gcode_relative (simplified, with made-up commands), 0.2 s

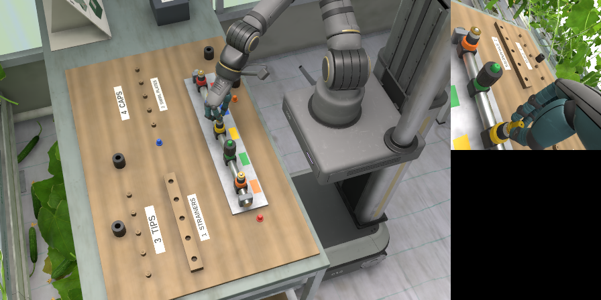R 395 -9 114, -3 1 -100, 87 49 -2, 6, tips 12 26 104, 21 43 106, 5 46 105. Base. Camera 626 767 1135, -17 -54 -82, -95 30 0

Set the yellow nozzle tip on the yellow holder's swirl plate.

G91 G1 X0.5 Y-0.2 Z7.1 A0.0 B0.0 C0.0 S9.7
M100 (thumb) -0.4 -2.5 0.4
M100 (index) 0.1 2.4 1.3
M100 (middle) 0.0 2.3 0.3
